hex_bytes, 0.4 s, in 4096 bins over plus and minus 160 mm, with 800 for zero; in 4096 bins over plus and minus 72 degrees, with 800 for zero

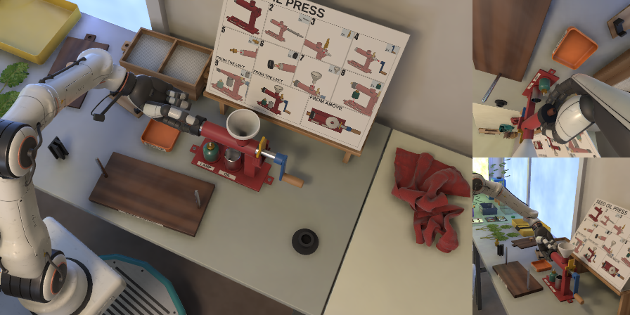R -118 1150 695, 91 0 -41, 14 94 31, 44, tips 22 33 176, 34 99 178, 8 98 177, -14 60 80, -31 59 72. Base. Camera 1307, 0 89 46, 100 0 0

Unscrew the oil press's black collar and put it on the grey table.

7F57F97F18027FB462C8F800800800800800800800800800800800800800800800800800800
